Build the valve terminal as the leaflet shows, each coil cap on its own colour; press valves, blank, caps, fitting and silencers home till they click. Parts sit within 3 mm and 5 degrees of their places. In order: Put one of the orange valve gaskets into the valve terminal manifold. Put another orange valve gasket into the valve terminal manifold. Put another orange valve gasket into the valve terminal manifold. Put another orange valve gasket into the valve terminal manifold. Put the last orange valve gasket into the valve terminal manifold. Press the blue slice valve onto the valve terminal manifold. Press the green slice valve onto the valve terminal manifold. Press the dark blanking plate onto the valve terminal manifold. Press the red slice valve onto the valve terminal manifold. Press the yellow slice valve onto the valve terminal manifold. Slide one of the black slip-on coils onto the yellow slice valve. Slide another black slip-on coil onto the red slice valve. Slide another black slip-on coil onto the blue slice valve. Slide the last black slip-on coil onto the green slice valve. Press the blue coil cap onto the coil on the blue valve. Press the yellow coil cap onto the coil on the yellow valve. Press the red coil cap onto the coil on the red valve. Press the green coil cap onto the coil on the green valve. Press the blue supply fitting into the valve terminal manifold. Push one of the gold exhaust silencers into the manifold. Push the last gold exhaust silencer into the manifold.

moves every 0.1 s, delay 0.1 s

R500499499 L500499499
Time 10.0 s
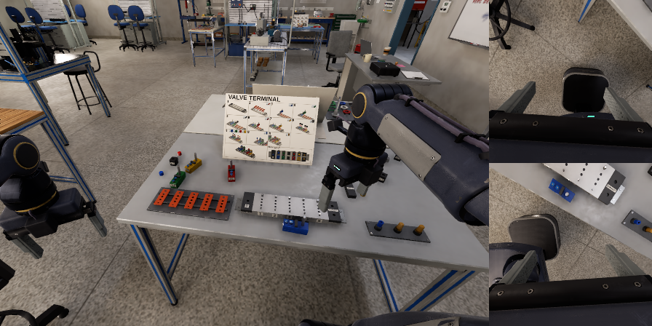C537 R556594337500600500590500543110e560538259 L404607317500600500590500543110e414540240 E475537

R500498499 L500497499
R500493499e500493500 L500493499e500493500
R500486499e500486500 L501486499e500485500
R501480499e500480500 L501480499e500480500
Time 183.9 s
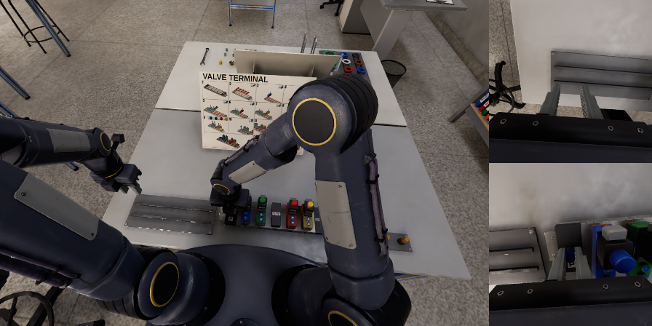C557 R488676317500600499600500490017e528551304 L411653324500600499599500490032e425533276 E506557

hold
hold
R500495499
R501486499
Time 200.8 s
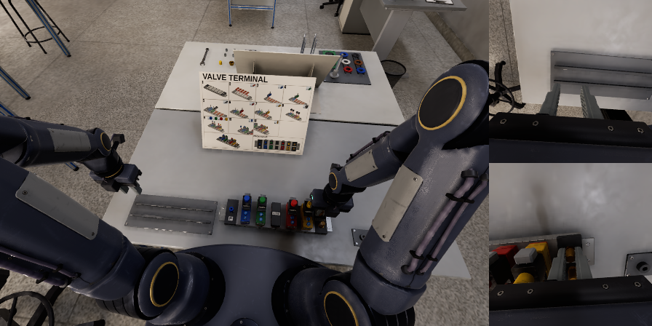C557 R562675315500600499599499489013e564541295 L411653324500600499599500490032e425533277 E506557

R500500499
R500499499
hold
hold
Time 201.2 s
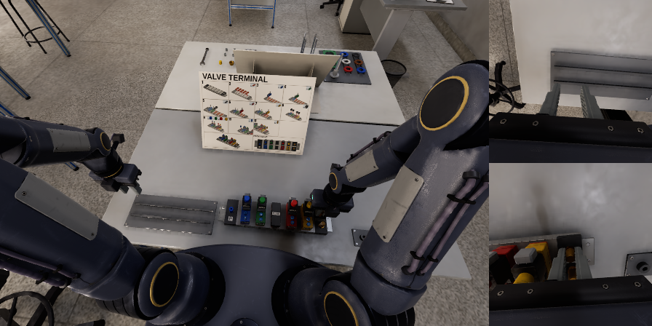C557 R562675314500600499599500489013e564541294 L411653324500600499599500490032e424533277 E506557

R500499499500499500515
hold
hold
hold
hold
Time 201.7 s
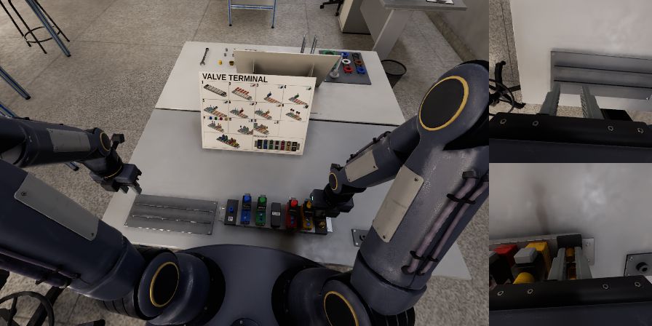C557 R562675314500600499600500490024e564541294 L411653324500600499599500490032e424533277 E506557

hold
R501494500
R501485500
R507471497
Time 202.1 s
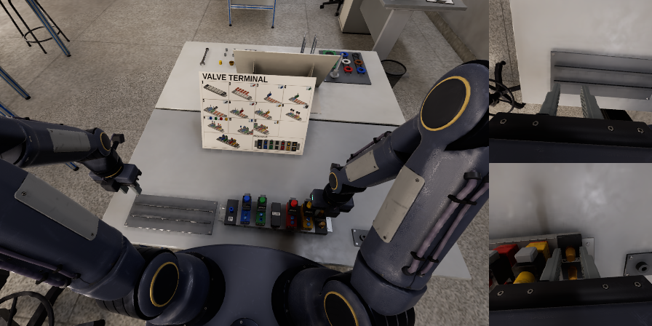C557 R562673314500600499600500490028e565539291 L411653324500600499599500490032e424533276 E506557

R520457494e515478445
R530449492500501500512
R535449490
R531464490500500500500
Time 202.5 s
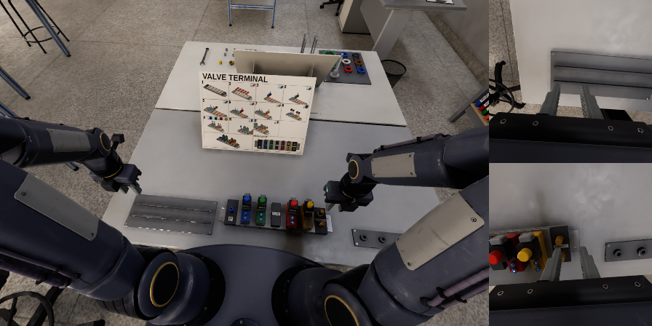C557 R572654312500600500599500490028e574531264 L411653324500600499599500490032e424533277 E506557

R521485494
R510499497
hold
R501500499
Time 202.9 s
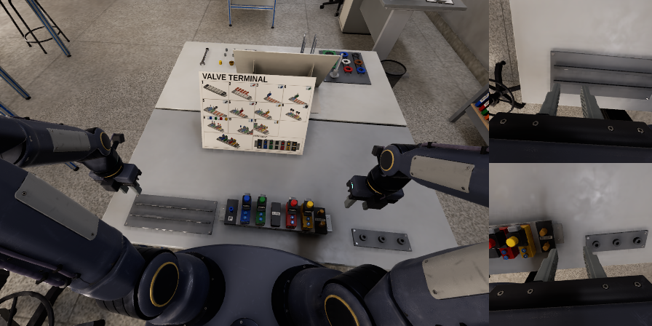C557 R579648310500600500599500490040e576531258 L411653324500600499599500490032e424533277 E506557

hold
hold
hold
hold
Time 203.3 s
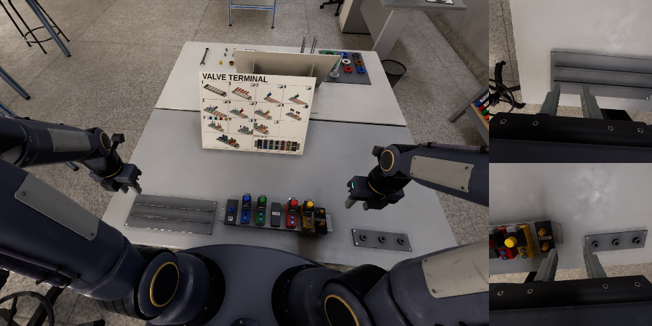C557 R579648310500600500599500490040e576531258 L411653324500600499599500490032e424533277 E506557

hold
hold
hold
hold
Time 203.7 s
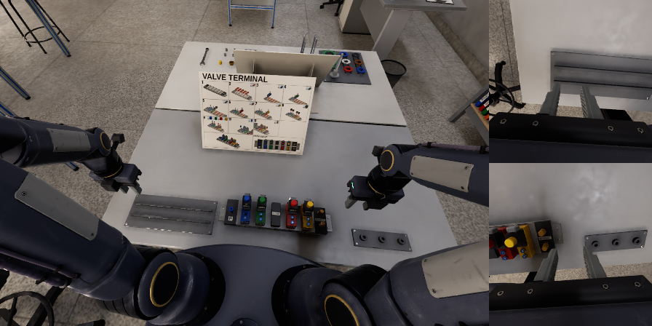C557 R579648310500600500599500490040e576531258 L411653324500600499599500490032e424533277 E506557

done
